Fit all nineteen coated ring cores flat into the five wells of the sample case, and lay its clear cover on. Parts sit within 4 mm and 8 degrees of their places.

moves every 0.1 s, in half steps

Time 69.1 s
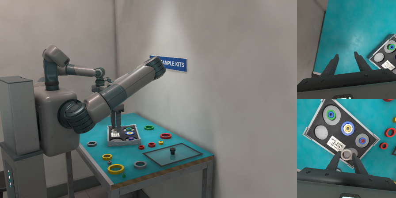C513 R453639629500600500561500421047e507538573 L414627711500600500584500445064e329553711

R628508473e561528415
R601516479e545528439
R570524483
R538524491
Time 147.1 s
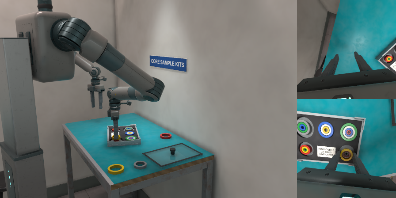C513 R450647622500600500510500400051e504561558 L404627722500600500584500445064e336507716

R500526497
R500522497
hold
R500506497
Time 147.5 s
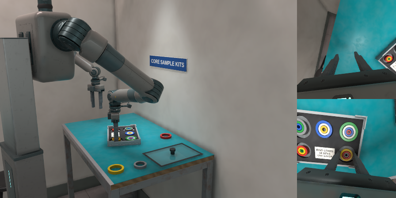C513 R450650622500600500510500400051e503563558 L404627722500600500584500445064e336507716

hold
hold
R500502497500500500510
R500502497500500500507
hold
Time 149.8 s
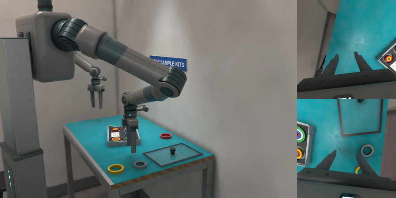C513 R478643566500600500530500405084e522542501 L404627722500600500584500445064e336507716

R561504371500486500500
R554508397499490499500
R541512426499492499500
R525514458
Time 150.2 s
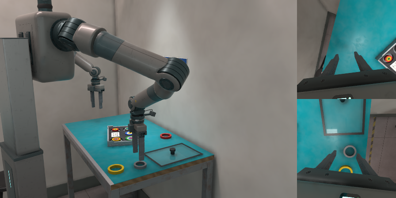C513 R487644549500600500536500407084e520533484 L404626722500600500584500445064e336507716

R513514480
hold
hold
hold
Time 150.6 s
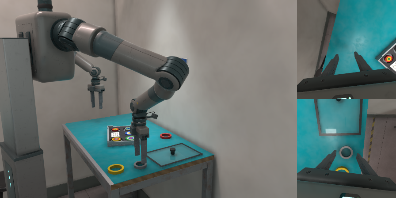C513 R489646546500600500537500407084e520533482 L404627722500600500584500445064e337507716

R499500499
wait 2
R499510499
R497522500
R497534500
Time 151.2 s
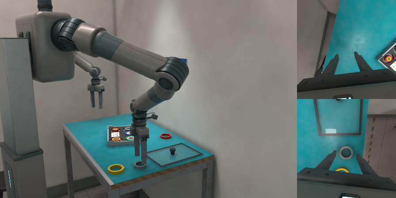C513 R489647546500600500537499407084e520534482 L404627722500600500584500445064e336507716

R497536500
R497532500
R496522499
hold
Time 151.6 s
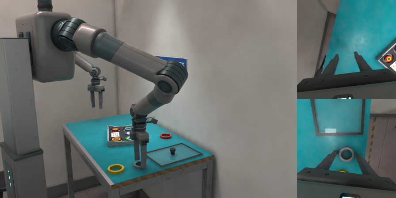C513 R488653546500600500537499407084e519537484 L404627722500600500584500445064e336507716

R499504499
hold
R499500499501500501467
hold
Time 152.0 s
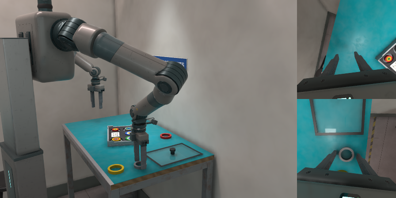C513 R488653546500600500537500407077e519537484 L404627722500600500584500445064e336507716

hold
hold
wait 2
R499484499
R499466501
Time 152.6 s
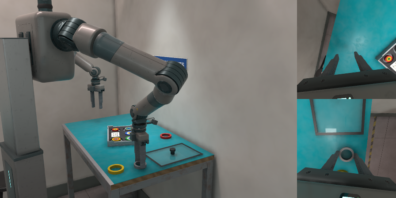C513 R488653546500600500537500407063e519537484 L404627722500600500584500445064e336507716

R495436512500498500500
R488416527500496500500e518466513
R474422563500492500500
R462444601500488500500
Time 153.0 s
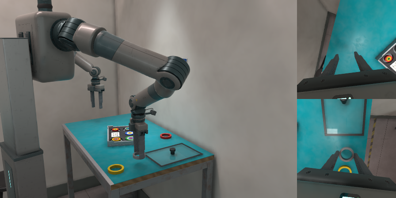C513 R486641552500600500539500408063e521533485 L404626722500600500584500445064e336507716

R452472627500484500500 L499500499
R448488640500482500500
R445494643500482500500
R444496644500482500500
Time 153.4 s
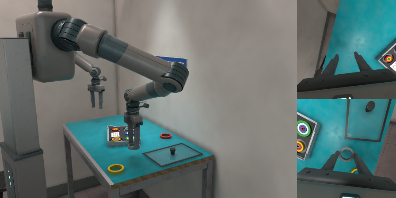C513 R478639574500600500548500412063e524539506 L404627722500600500584500445064e337507716

R443496643501482499500e492534666
R445496643501482499500
R445498643501484499500
R445498643501484501500
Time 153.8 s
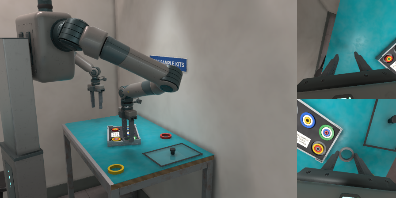C513 R470639597500600499556499417063e522545532 L404627722500600500584500445064e336507716

R445498643501484501500
R444496641501482501500
R445496643503482500500
R447496641501482499500
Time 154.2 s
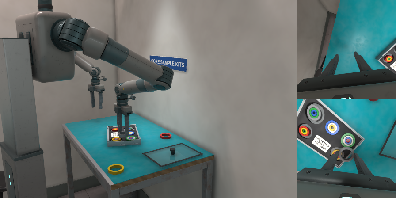C513 R461639620500600500564500423063e515547555 L404627722500600500584500445064e336507716

R447498641501482499500
R447496641501482499500
R445496643503482500500
R447496641503484500500
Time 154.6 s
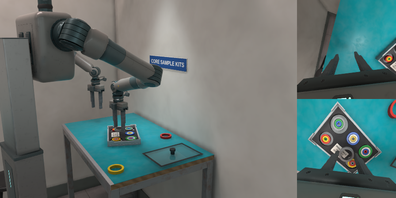C513 R453639643500600499571499429063e503547576 L404627722500600500584500445064e336507716

R447500638501484501500
R450506628503484500500
R459514604503486500500
R471522573
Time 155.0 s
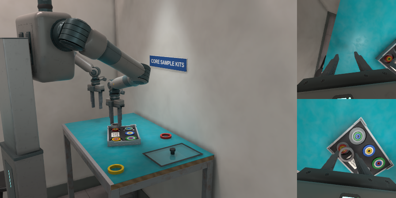C513 R445641663500600499577500436063e489547593 L404627722500600500584500445064e336507716

R485522540
R494518516
hold
hold
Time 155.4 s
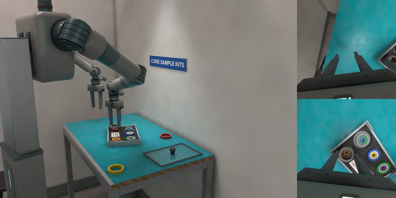C513 R443644667500600500577500436063e483548596 L404627722500600500584500445064e336507716

R500500497
hold
hold
hold
hold
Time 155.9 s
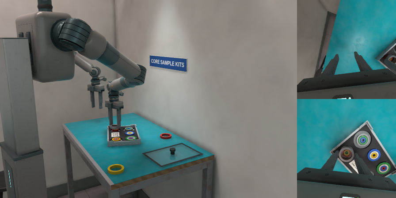C513 R443644667500600500577500436063e483548596 L404627722500600500584500445064e336507716

hold
hold
R500496497
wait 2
R501502496
R503508494
R503514494
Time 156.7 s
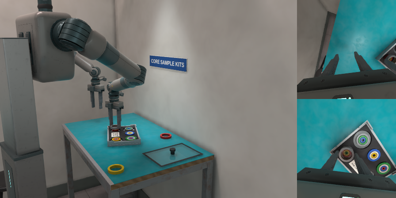C513 R444645666500600500577500436063e483548596 L404627722500600500584500445064e336507716

R501518496500498500500
R500518497
R500518497
R500516497
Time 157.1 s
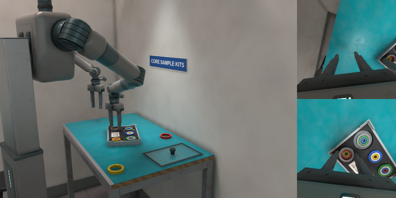C513 R444648666500600500578500437063e482550596 L404627722500600500584500445064e336507716

R500514497
hold
R500504497
hold
